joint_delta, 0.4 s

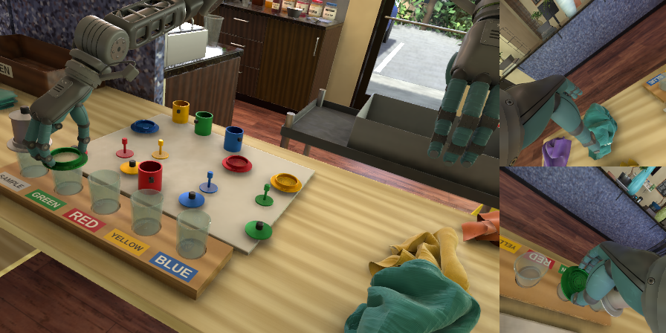R joints 35 28 -31 53 28 -43 18, 675 -386 107, 0 -1 -100, 99 -15 0, 53, tips 15 10 124, 24 77 126, 6 78 125, -10 43 56. L joints 61 50 -69 104 41 -69 56, 596 207 323, 0 0 -100, -100 0 0, 96, tips 15 12 123, 21 -106 124, 4 -106 125, -13 -107 122. Torso joints 548. Camera 1085 153 471, -81 -32 -49, -44 88 15

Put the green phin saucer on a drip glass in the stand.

R500500500500500500500519t500489500i499514500m500512500r500498504
